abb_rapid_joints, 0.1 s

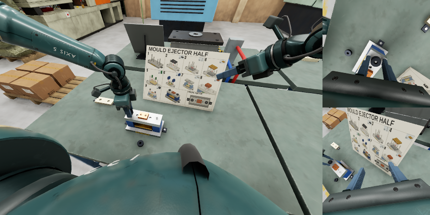R joints 92 58 -76 114 -91 60 14, 505 -141 1126, 49 51 -71, 71 -70 -1, 68. L joints -46 138 33 123 -73 54 168, 375 223 964, 0 -1 -100, 95 32 0, 34. Torso joints 412. Base. Head 13 48. Camera 106 17 1337, 65 15 -75, 22 -98 0
T_ROB_R: MoveAbsJ [92.3,57.7,-76.0,114.2,-91.4,60.2,13.7], vmax, fine, tool0;
T_ROB_R: g_MoveTo 67.9;
T_ROB_L: MoveAbsJ [-45.7,137.9,32.6,123.3,-72.6,54.3,167.9], vmax, fine, tool0;
T_ROB_L: g_MoveTo 33.8;
Set_torso [411.7];
Set_base [0.0,0.0,0.0];
Set_head [12.7,48.5];

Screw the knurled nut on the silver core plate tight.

T_ROB_L: MoveAbsJ [-46.6,136.8,33.8,123.3,-73.6,55.4,150.7], vmax, fine, tool0;
T_ROB_L: g_MoveTo 16.8;
Set_base [0.0,0.1,0.0];
